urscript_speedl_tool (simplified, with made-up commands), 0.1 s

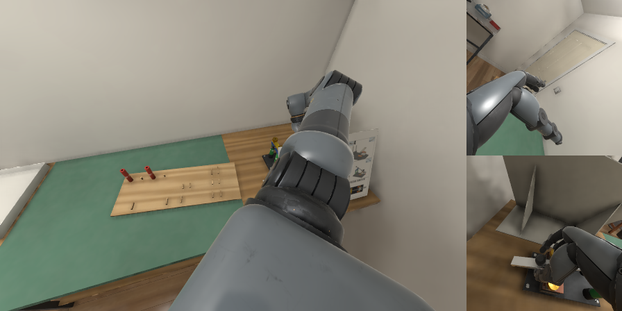R 361 553 574, 27 96 8, 7 6 -100, 22, tips 16 20 123, 26 73 125, 6 43 73, -13 40 65. L -516 131 -71, -25 2 97, 96 -11 26, 96, tips 17 13 122, 29 -106 123, 6 -107 125, -18 -107 121. Base. Head -57 48. Camera 1478, 0 74 67, 100 0 0

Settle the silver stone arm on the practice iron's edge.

right: speedl(in_tool([0.000, 0.000, 0.000, 0.00, 0.00, 0.00]), a=5)
right: rq_move(196)
right: set_thumb([0.000, 0.000, 0.000])
right: set_index([0.000, 0.000, 0.000])
right: set_middle([0.000, 0.000, 0.000])
right: set_ring([0.003, 0.000, 0.011])
left: speedl(in_tool([0.000, 0.000, 0.000, 0.00, 0.00, 0.00]), a=5)
left: rq_move(0)
left: set_thumb([0.000, 0.000, 0.000])
left: set_index([0.000, 0.000, 0.000])
left: set_middle([0.000, 0.000, 0.000])
left: set_ring([0.000, 0.000, 0.000])
set_base([0.000, 0.000, 0.00])
set_head([0.00, 0.00])
